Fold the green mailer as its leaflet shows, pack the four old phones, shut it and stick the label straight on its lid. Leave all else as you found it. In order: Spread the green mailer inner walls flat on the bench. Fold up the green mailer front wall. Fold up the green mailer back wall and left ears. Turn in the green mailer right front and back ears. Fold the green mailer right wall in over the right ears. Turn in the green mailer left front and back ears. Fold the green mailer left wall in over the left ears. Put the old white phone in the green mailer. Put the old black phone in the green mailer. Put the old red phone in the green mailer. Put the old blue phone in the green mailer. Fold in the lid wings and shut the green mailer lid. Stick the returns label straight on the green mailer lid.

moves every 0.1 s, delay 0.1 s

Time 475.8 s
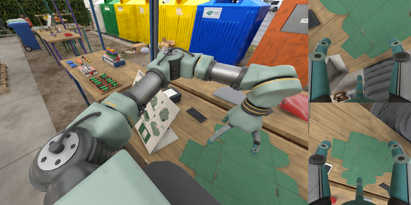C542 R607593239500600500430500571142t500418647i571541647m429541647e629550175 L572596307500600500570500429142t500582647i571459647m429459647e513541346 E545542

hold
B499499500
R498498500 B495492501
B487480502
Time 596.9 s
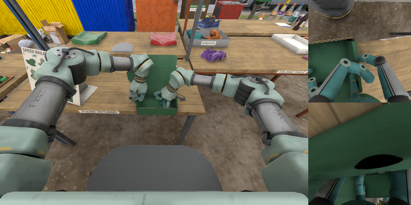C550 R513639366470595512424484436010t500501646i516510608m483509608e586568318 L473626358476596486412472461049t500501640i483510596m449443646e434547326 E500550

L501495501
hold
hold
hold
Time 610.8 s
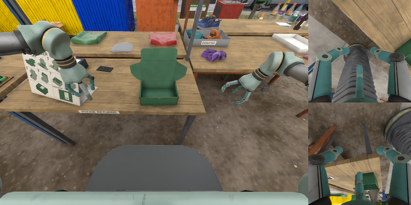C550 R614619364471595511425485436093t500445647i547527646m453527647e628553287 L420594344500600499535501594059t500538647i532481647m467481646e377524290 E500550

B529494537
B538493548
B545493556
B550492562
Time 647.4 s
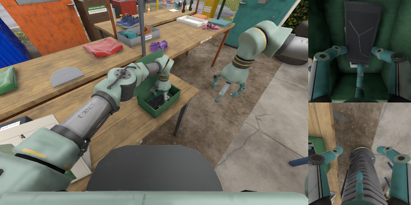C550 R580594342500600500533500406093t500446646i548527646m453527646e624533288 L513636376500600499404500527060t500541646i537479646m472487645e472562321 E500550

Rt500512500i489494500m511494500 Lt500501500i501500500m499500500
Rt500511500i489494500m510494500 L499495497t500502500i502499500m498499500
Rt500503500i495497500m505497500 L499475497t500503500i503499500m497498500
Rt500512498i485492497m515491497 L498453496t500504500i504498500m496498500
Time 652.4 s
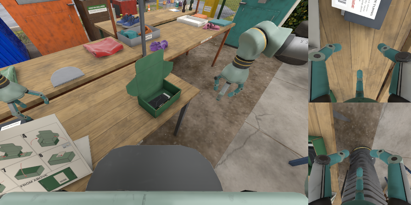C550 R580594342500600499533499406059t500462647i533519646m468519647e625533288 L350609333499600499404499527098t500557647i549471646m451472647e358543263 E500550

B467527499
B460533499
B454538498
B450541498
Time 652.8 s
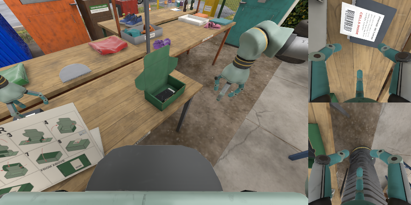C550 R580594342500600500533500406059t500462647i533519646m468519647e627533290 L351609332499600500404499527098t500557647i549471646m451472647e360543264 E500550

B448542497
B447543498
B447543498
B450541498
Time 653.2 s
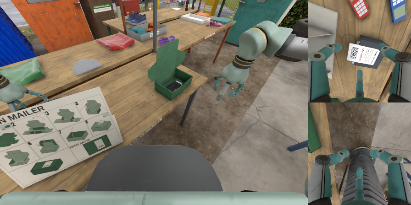C550 R580594342500600500533500406059t500462647i533519646m468519647e628533291 L351609333499600500404500527098t500557647i549471646m451472647e361543266 E500550

B454538498
B459534498
B466528499
B474521499
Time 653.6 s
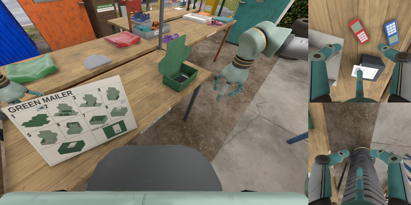C550 R581594343500600500534500406059t500462647i533519646m468519647e628533291 L351609334500600500404500527098t500557647i549471646m451472647e361543266 E500550

B483514499
B492507499
hold
hold
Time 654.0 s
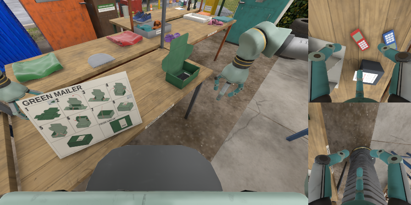C550 R581594343500600500533500406059t500462647i533519646m468519647e626533289 L352609334500600500404500527098t500557647i549471646m451472647e360543265 E500550

hold
hold
hold
hold
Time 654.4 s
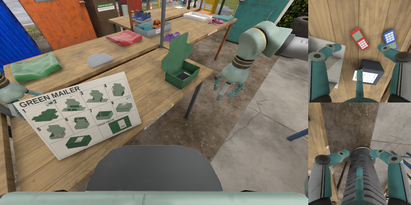C550 R580594342500600500533500406059t500462647i533519646m468519647e625533288 L351609333499600500404500527098t500557647i549471646m451472647e359543263 E500550

hold
hold
L502506504500482500500t500497500i498502500m502501500
L502515507500465500500t500494500i495503500m505502500
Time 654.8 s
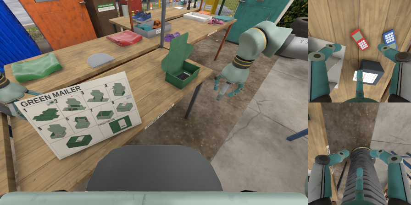C550 R580594343500600500533500406059t500462647i533519646m468519647e625533288 L351609333500600500404500526098t500557647i549471646m451472647e359543263 E500550

L503528512500455500500
L503533515500457500500i495503500m505502500
L503526512501471500500i495503500m504503500
Lt500498500m504502500
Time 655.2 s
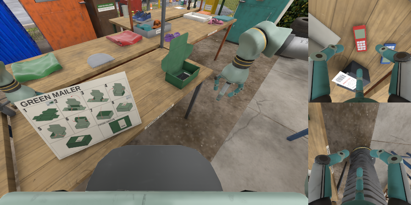C550 R580594342500600500533500406059t500462647i533519646m468519647e625533288 L352619338500600499403500476086t500552647i544475646m456474647e361545269 E500550

Lt500496500
Li495503500m505503500
L500497498500500500500t500490499i486508498m514508498
L501498499t500499500i501500500m499500500
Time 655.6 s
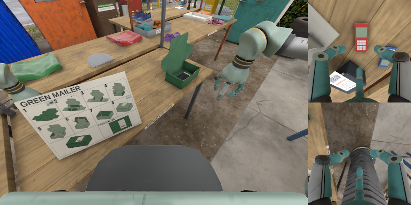C550 R580594342500600500533500406059t500462647i533519646m468519647e625533288 L352621339500600500405500470076t500548647i539478646m461477647e361547270 E500550

hold
Lm493496501
hold
L500509500
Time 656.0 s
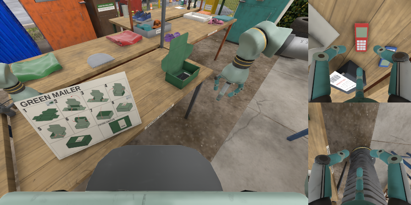C550 R580594342500600500533500406059t500462647i533519646m468519647e625533288 L352621339500600500405500470077t500547647i540477646m460477647e361547270 E500550

L498529502
L498544503
L499546502
L500537501
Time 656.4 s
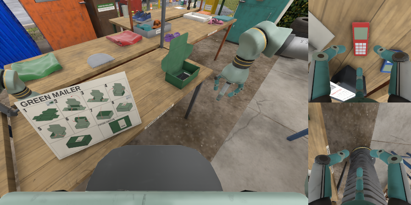C550 R580594342500600500533500406059t500462647i533519646m468519647e625533288 L351632340500600499405500469078t500547647i541477646m459476647e362550273 E500550

L500525499
L501514498
hold
hold
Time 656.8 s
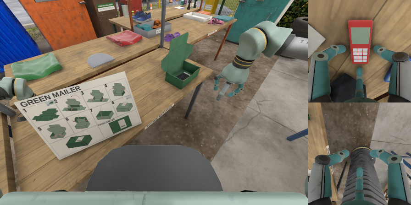C550 R580594342500600500533500406059t500462647i533519646m468519647e625533288 L351640340500600500405500469077t500547647i541477646m460477646e363555276 E500550

Li501499501
hold
hold
Lt500492499i493504500m508503500
Lt500488499i490506500m511505500
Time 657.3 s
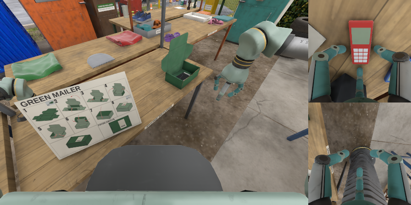C550 R580594343500600500533500406059t500462647i533519646m468519647e625533288 L351640340500600500405500469077t500547647i540477646m459477646e363555276 E500550

Lt500488500i489505500m511505500
Lt500489500i489505500m511506500
Lt500491500i490505500m510506500
Lt500495500i496502500m504502500
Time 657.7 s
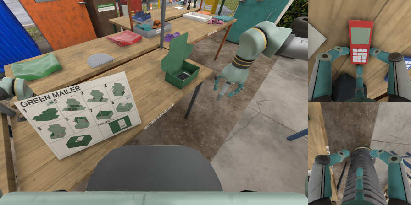C550 R580594343500600500533500406059t500462647i533519646m468519647e625533288 L351640341501600500405501469055t500534646i531482646m468482647e363555276 E500550

Lt500501500i501500500m504502500
Lt500495498i493505498m506503498
Lt500485495i481512493m517510493
Lt500476490i470518486m526515486
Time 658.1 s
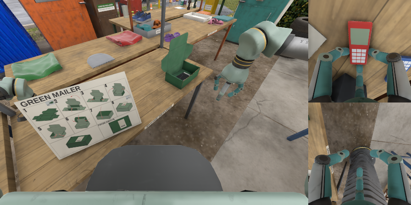C550 R580594343500600500533500406059t500462647i533519646m468519647e625533288 L351640341500600500405500469048t500532646i530482646m475485646e363555276 E500550

Lt500474489i469520484m526515485
Lt500475489m525514486
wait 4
Li471521484
hold
hold
hold
L500500499
L500496499
L500493499i472522484
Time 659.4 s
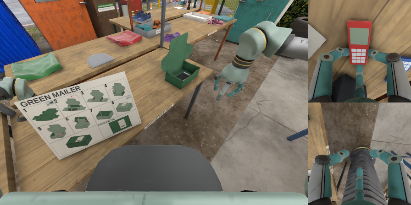C550 R580594343500600500533500406059t500462647i533519646m468519647e625533288 L351641340500600500405500469043t500529646i528482646m478487645e363555276 E500550

L500488499
L500482498
L501475499
Re498499502 L501467501e500485501
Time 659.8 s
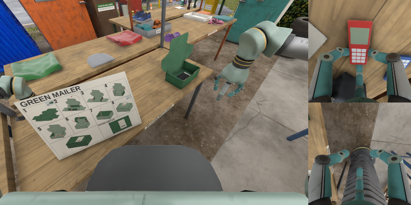C550 R580594342500600500533500406059t500462647i533519646m468519647e626533288 L351638340500600500405500470043t500529646i529483646m478487645e363554275 E500550

L501459507
R501499499 L501453516500501500500
L501451525500503500500i471523483m523513487
L501451532
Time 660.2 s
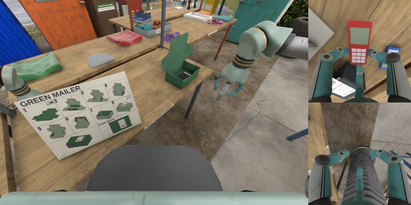C550 R580594342500600500533500406059t500462647i533519646m468519647e625533288 L351625343500600500405500470043t500529646i529483646m478487645e363548275 E500550

L500452535500503501500
L501461529
L502476517
L501490505500500500500
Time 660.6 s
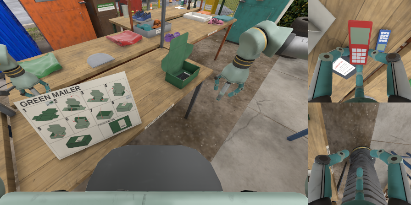C550 R580594342500600500533500406059t500462647i533519646m468519647e625533288 L351609354500600500404500473043t500529646i529483646m478487645e370542286 E500550

hold
hold
Lm522513488
hold
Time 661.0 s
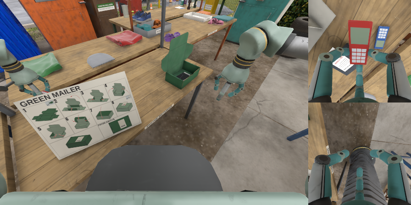C550 R580594342500600500533500406059t500462647i533519646m468519647e625533288 L351607356500600500404500473043t500529646i529483646m478487645e372541288 E500550

hold
B504495494
B511487483
B518477471
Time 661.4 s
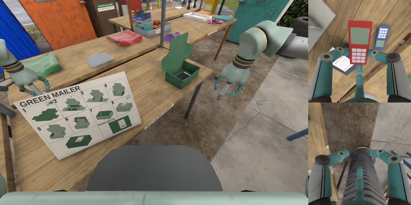C550 R580593342500600500533500406059t500462647i533519646m468519647e626533288 L351607356500600500404500473043t500529646i529483646m478487645e373541289 E500550

Lt501475489i471523483m521513489 B525468460
B531460450
B536453442
B538448437
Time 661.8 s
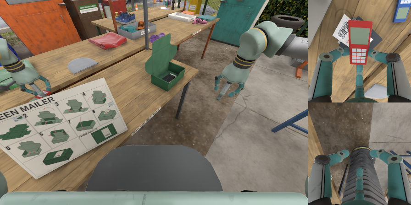C550 R582594343500600500533500406059t500462647i533519646m468519647e627533288 L352607357500600500404500473043t500529646i529483646m478487645e374541290 E500550

B540446433
B540446432
Lm520512490 B539447433
B537449438
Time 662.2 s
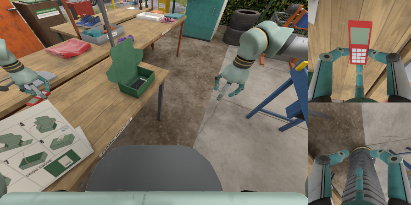C550 R581594342500600500533500406059t500462647i533519646m468519647e626533287 L351607356500600500404500473043t500529646i529483646m478487645e372541288 E500550

B534454444
B530461452
B524470461
B517479472
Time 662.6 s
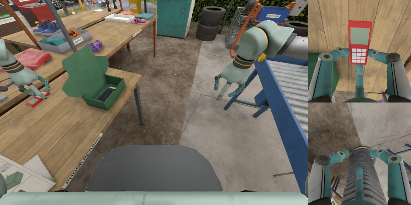C551 R580594341500600499533500406059t500462647i533519646m468519647e624532286 L350606355500600500404499473043t500529646i529483646m478487645e371541287 E500550

B509489485
hold
hold
Lt501474489i471524483m519511491
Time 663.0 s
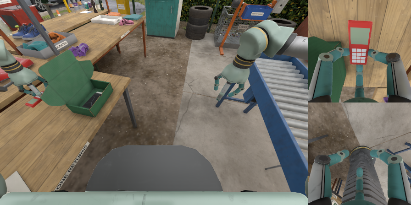C550 R579594341500600500533500406059t500462647i533519646m468519647e624532286 L350606355499600500404499473043t500529646i529483646m478487645e370541287 E500550

hold
Lt501475489i472524483
hold
Lt501474488
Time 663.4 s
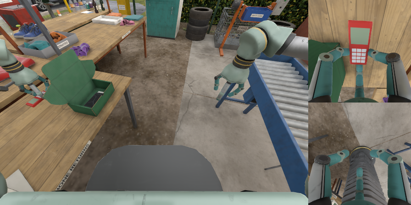C550 R580594342500600500534500406059t500462647i533519646m468519647e626533288 L351607356500600500404500473043t500529646i529483646m478487645e372541289 E500550

hold
hold
Lt501475488m518511491
hold
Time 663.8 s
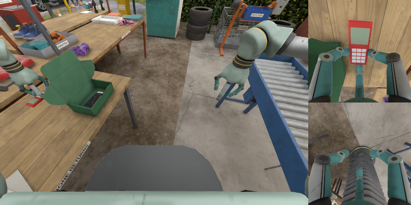C550 R580594342500600500533500406059t500462647i533519646m468519647e625533288 L351607356500600500404500473043t500529646i529483646m478487645e372541288 E500550

hold
L507483483
L512468466t501475489m517511492
L517454453
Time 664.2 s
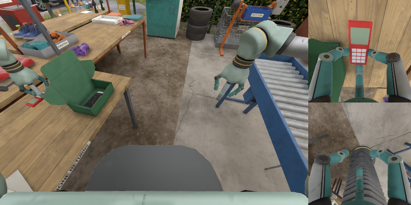C550 R580594342500600500533500406059t500462647i533519646m468519647e625532287 L351606355500600500404500473043t500529646i529483646m478487645e371540287 E500550

L522450452
L532451457
L543456464
L555469477
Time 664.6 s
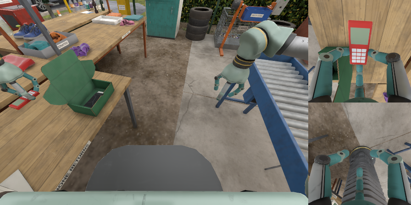C550 R580593342500600500533500406059t500462647i533519646m468519647e626533288 L359590340500600501404500473043t500529646i529483646m478487645e362534269 E500550

L563483491
L565500509
L561513524
L553525536
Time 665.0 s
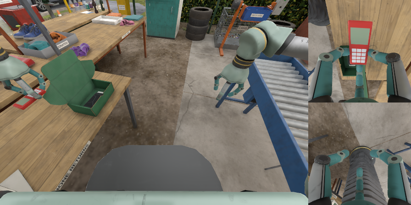C550 R580594343500600500533500406059t500462647i533519646m468519647e625533288 L379583335499600501404499473043t500529646i529483646m478487645e362532267 E500550

L545531544t501475489m516510493e527501552
L537534549t501475489
L530535553t501475489
L523536556t501475489
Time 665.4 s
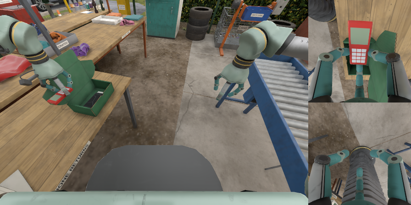C550 R580594342500600500533500406059t500462647i533519646m468519647e625533288 L396593349499600499404499473043t500529646i529483646m478487645e370532283 E500550

L517537557t501475489
L511537558t501475489
L506537556t501475489i473525483
L503528542t501475489
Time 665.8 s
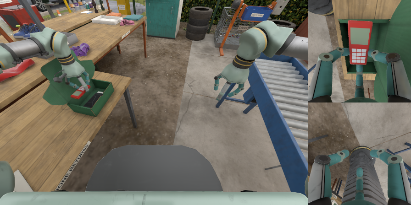C550 R580594342500600500533500406059t500462647i533519646m468519647e625533287 L403608372500600499404500473043t500529646i529483646m478487645e389541306 E500550

L501515522t501475489
Lt501475489m515510493
L498498499t501475489
Lt501475489
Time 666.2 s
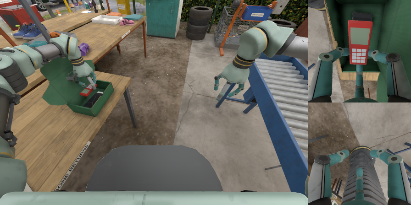C550 R580594342500600500533500406059t500462647i533519646m468519647e625532287 L404614380500600499404500473043t500529646i529483646m478487645e395544310 E500550

Lt501475489
L500511500t501475489
L500529499t501475489
L500543498t501475489
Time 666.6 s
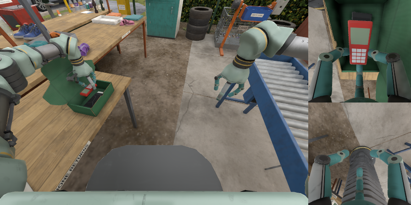C550 R580594342500600500533500406059t500462647i533519646m468519647e625533287 L404615381500600500404500473043t500529646i529483646m478487645e395545311 E500550

L500547498t501475489
L500538498t501475489
L500527498t501475489
L500514498t501475489
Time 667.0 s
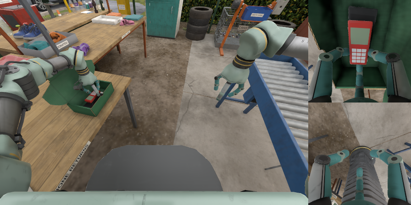C550 R580594342500600500533500406059t500462647i533519646m468519647e625533287 L404631381500600500404500473043t500529646i529483646m478487645e397554312 E500550

Lt501475489
Lt501475489
Lt501475489
Lt501475489i473526483
Lt501475489
Lt501475489
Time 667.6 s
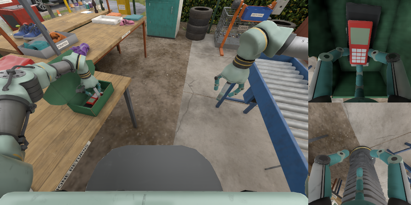C550 R580594342500600500533500406059t500462647i533519646m468519647e625533287 L404635381500600500404500473043t500529646i529483646m478487645e397557312 E500550

L500498498t501475489
Lt501475489
Lt501475489
Lt501475489
Lt501475489
Lt501475489
Lt501475489
Lt501483494i480515491m510506496
L500498498t500496499i495505499m502502499
Lt500501500i501500500m499500500
L500497498t500502500i502500500m498499500
L500489498t500503500i503499500m497498500
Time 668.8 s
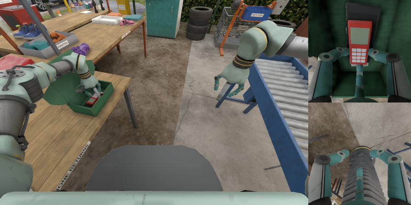C550 R580594342500600500533500406059t500462647i533519646m468519647e625533287 L404635381500600500404500473046t500531646i530482646m477487646e397557312 E500550

L500468498t500504500i504498500m494496500
L499447495t500514500i512493500m485491501
L498436484i510495500m486492501
L496438470i505497500
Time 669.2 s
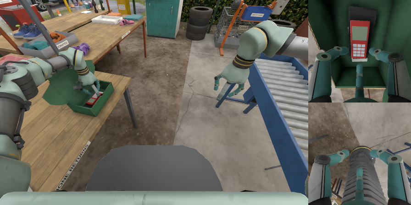C550 R580594342500600500533500406059t500462647i533519646m468519647e625532287 L403626380500600500404500473060t500538647i536479647m470482646e395551311 E500550

L492446453
L488453443m498499500
L483457437t500501500
L479458437
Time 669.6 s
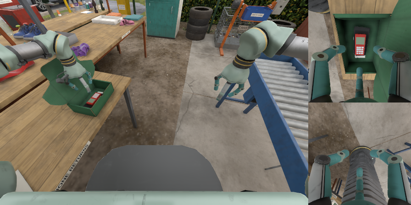C550 R580594342500600500533500406059t500462647i533519646m468519647e625533287 L401606367500600501404500473077t500547646i541476647m460477647e381538299 E500550

L474459438
L467462441
L458466445
L449473451e477499449
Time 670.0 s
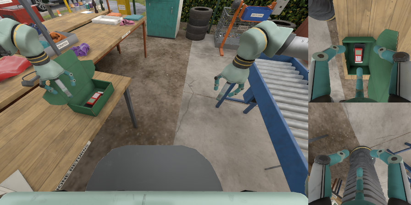C550 R580594342500600500533500406059t500462647i533519646m468519647e625533288 L392591346500600501404500473078t500547646i541476647m460477647e367533279 E500550

L440483459
L433494466
L429506473
L428515479
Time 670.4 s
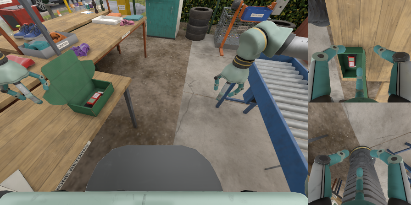C550 R580594342500600500533500406059t500462647i533519646m468519647e625533288 L372585331500600501404500473078t500547646i541476647m460477647e359535261 E500550

L429523483
L431529486
L433533487
L435537487
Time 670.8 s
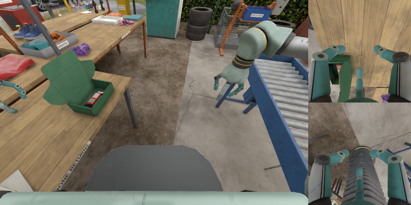C550 R580594342500600500533500406059t500462647i533519646m468519647e625533288 L347592324501600500404501473078t500547646i541476647m460477647e357541255 E500550

L436540488
L444537489
L464523493
L485509497
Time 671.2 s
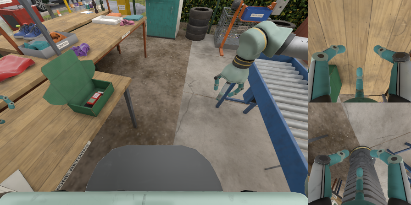C550 R580594342500600500533500406059t500462647i533519646m468519647e625533288 L324607320501600499404501473078t500547646i541476647m460477647e357544259 E500550

hold
hold
hold
hold
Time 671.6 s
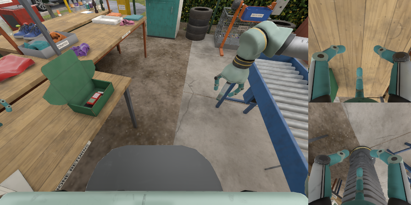C550 R580594342500600500533500406059t500462647i533519646m468519647e625533288 L320609320500600500404500473078t500547646i541476647m460477647e358545260 E500550

hold
L502498500
L503498500
hold
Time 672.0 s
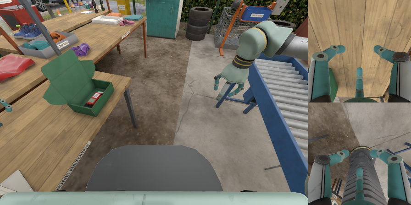C550 R580594342500600500533500406059t500462647i533519646m468519647e625533288 L320609320500600500404500473078t500547646i541476647m460477647e358545260 E500550

hold
hold
B499501500
B496503501
